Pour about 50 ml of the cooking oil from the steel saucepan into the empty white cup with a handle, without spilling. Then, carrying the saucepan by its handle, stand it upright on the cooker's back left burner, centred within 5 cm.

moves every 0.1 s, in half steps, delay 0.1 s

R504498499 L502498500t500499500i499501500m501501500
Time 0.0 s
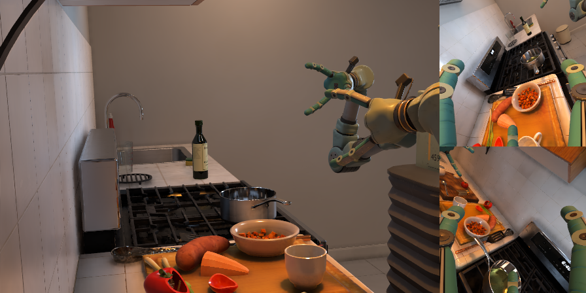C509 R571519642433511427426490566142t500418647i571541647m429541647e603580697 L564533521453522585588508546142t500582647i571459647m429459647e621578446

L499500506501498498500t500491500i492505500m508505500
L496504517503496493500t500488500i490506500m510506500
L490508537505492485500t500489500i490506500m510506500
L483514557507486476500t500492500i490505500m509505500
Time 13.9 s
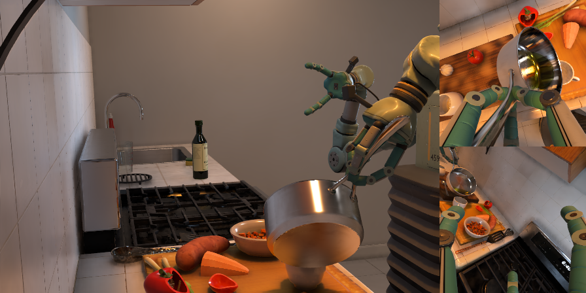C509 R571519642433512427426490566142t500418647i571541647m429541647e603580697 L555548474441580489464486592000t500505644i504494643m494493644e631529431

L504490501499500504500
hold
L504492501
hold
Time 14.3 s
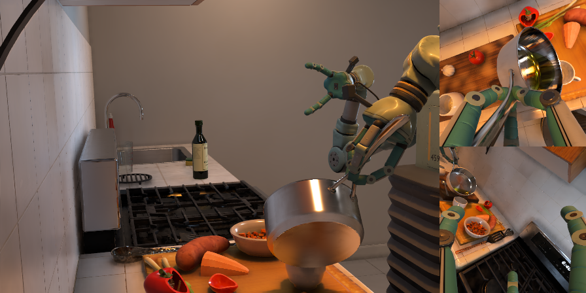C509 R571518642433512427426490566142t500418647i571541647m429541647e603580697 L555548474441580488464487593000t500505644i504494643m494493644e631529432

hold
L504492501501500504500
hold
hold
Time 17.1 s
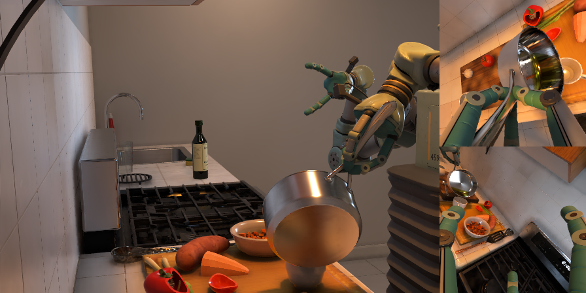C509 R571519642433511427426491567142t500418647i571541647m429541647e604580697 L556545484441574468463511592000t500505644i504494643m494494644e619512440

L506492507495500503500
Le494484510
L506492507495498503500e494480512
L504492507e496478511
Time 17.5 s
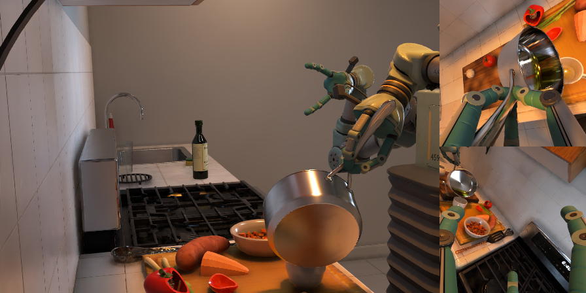C509 R571519642433512427426491566142t500418647i571541647m429541647e604580697 L556545485441573466463514592000t500505644i504494643m494494644e619510442

hold
L505492505497500503500
L505490505495500503500
L505492505
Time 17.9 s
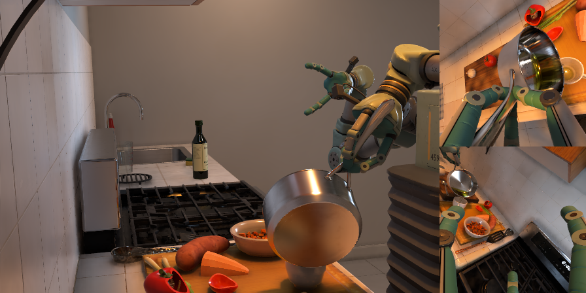C509 R571519642433511427426491566142t500418647i571541647m429541647e604580697 L556545486441573464463515592000t500505644i504494643m494494644e618508443

L503492505495500503500
L504492507
L504492507495500503500
Le498484509
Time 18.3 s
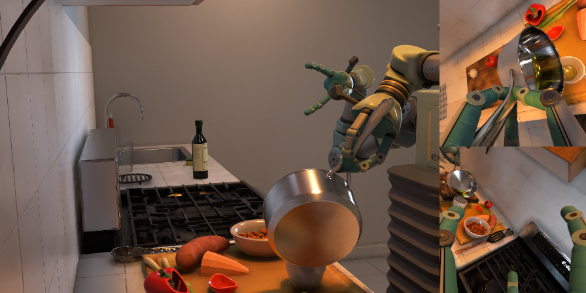C509 R571519642433511427426491567142t500418647i571541647m429541647e604580697 L556545487442572462463518591000t500505644i504494643m494494644e617506444

L505492505495500505500
L505492505
L505492505495500503500
L503492505e494484512
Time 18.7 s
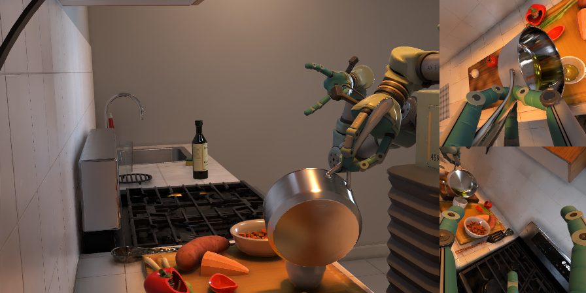C509 R571519642433511427426491566142t500418647i571541647m429541647e604580697 L556545487441571461463520591000t500505644i504494643m494494644e616504445

L503492505495498503500
L503492505
L505492505
L505492505497500503500
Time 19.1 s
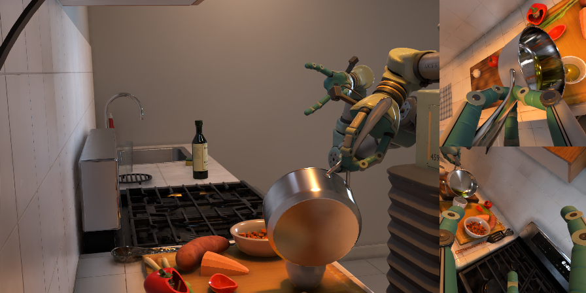C509 R571519642433511427426491567142t500418647i571541647m429541647e604580697 L556545488442570459462522590000t500506644i504494643m494494644e616502447

L505492505495500503500
L505492505e496486511
L505492505e499484513
L505492505497500505500e501482512
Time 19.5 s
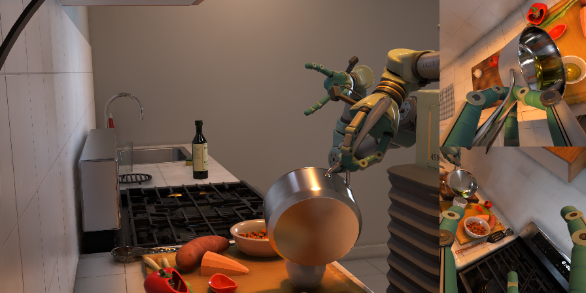C509 R571519642433512427426491567142t500418647i571541647m429541647e604580697 L556544489442569457462523590000t500506644i504494643m494494644e615500448

L505492505495500503500e496484511
L503492503e494488512
Le496494507
hold
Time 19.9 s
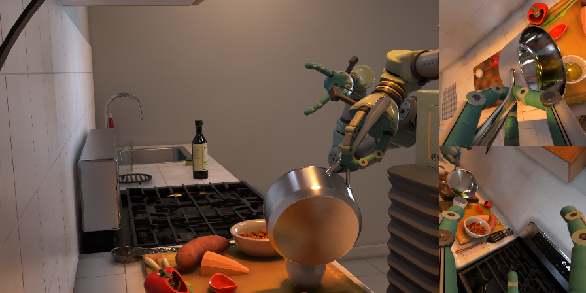C509 R571519642433511427426491566142t500418647i571541647m429541647e604580697 L556544489442568456462525589000t500506644i503494643m494494644e615498450

L503494497501500504500
L504494493505500505500
L505494485509500504500
L506496480511500504500
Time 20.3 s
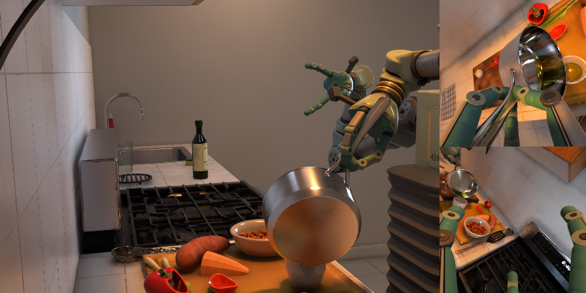C509 R571519642433511427426491566142t500418647i571541647m429541647e604580697 L556544489442569457462523590000t500506644i504494643m494494644e616499448

L505496478513500503500
L505498478513500503500
L504496483511500504500
L503496487509500504500
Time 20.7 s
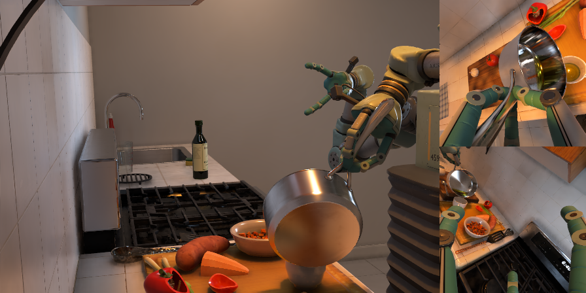C509 R571518642433511427426490566142t500418647i571541647m429541647e603580697 L556545485442572463462517591000t500506644i503494643m494494644e620503444

hold
hold
hold
hold
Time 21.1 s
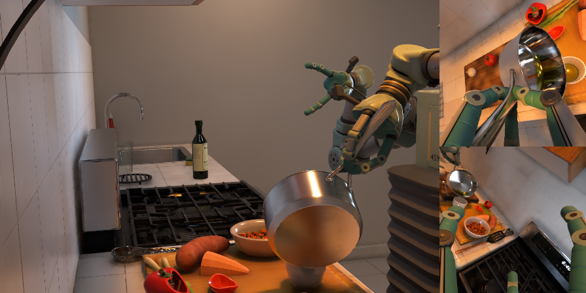C509 R571519642433511427426491566142t500418647i571541647m429541647e604580697 L556545484442573464462514591000t500506644i503494643m494494644e621504443

hold
hold
L504494501
L504496501
